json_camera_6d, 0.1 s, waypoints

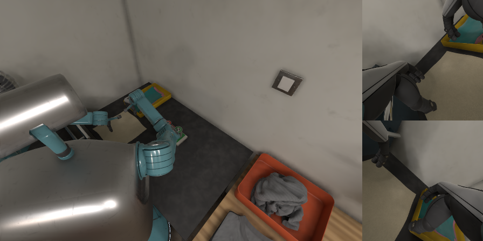R -325 -71 1112, -3 59 81, -66 -62 43, 65, tips 15 7 124, 21 87 126, 4 87 125. L -449 32 1043, 0 60 80, 60 64 -48, 66, tips 15 -6 125, 21 -87 126, 4 -87 125. Base. Camera 903, 1 -65 -76
{"right": {"position": [-0.325, -0.071, 1.112], "rotation": [-0.754, 0.518, -0.404, -0.657, -0.617, 0.433], "gripper": 0.065, "thumb": [0.015, 0.007, 0.124], "index": [0.021, 0.087, 0.126], "middle": [0.004, 0.087, 0.125]}, "left": {"position": [-0.449, 0.032, 1.043], "rotation": [0.803, -0.478, 0.356, 0.596, 0.645, -0.479], "gripper": 0.066, "thumb": [0.015, -0.006, 0.125], "index": [0.021, -0.087, 0.126], "middle": [0.004, -0.087, 0.125]}, "base": [0.000, 0.000, 0.000]}

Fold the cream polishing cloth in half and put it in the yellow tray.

{"right": {"position": [-0.334, -0.061, 1.109], "rotation": [-0.743, 0.514, -0.429, -0.669, -0.595, 0.446], "gripper": 0.065, "thumb": [0.015, 0.007, 0.124], "index": [0.021, 0.087, 0.126], "middle": [0.004, 0.087, 0.125]}, "left": {"position": [-0.457, 0.043, 1.040], "rotation": [0.787, -0.479, 0.389, 0.617, 0.623, -0.480], "gripper": 0.066, "thumb": [0.015, -0.006, 0.125], "index": [0.021, -0.087, 0.126], "middle": [0.004, -0.087, 0.125]}, "base": [0.000, 0.000, 0.000]}
